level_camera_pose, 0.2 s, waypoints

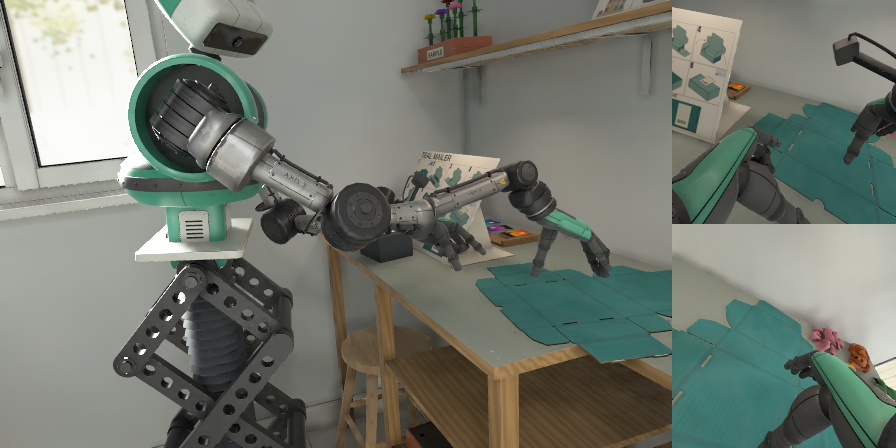R 420 344 908, -1 100 4, 100 1 -7, 96, tips 15 -12 123, 21 106 124, 4 106 125, -13 107 122, -28 104 102. L 255 332 995, 54 71 -46, -65 0 -76, 72, tips 15 12 123, 15 -106 124, 6 -44 75, -10 -40 66, -21 -39 60. Base. Camera 422, -2 23 97, 100 9 0
R605586477499600504600501493096t500500500i500500500m500500500r500500500l500500500 L564583499554571454435500424072t500500500i500500500m500500500r500500500l500500500 B500500500

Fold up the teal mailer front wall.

R605587477r500498500l500499501 Lm500500501
